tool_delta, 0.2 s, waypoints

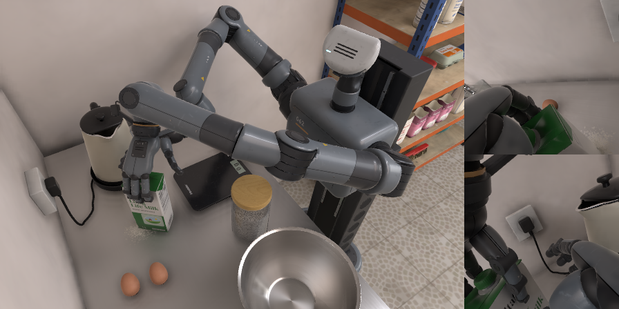R -222 675 568, -11 47 -88, -99 2 13, 96, tips 16 -31 111, 31 123 112, 6 125 113, -20 125 110. L -230 657 508, 1 100 0, 17 0 99, 53, tips 17 -11 124, 27 -80 125, 6 -81 125, -16 -80 121. Camera 830, -1 73 68, 100 1 0

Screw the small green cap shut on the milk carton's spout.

R500499500i500500500m500500500r500500500 L499500501500500499485t502468493i499518497m500512498r500505499
